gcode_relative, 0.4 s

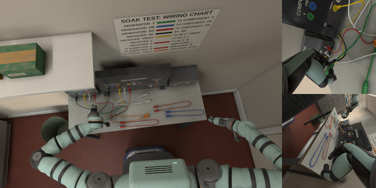R 344 -405 124, 39 -12 -91, 29 96 0, 8, tips 15 24 90, 15 54 92, 5 36 62. L 460 315 86, -5 39 -92, -100 2 6, 2, tips 15 -28 90, 15 -48 91, 6 -37 54. Base. Camera 225 44 1218, 28 -3 -96, -11 -99 0

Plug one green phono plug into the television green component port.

T1 G91 G1 X0.0 Y0.0 Z0.0 A0.0 B0.0 C0.0 S8.3
T2 G91 G1 X13.9 Y-19.5 Z3.9 A-0.5 B-0.5 C-16.0 S0.0
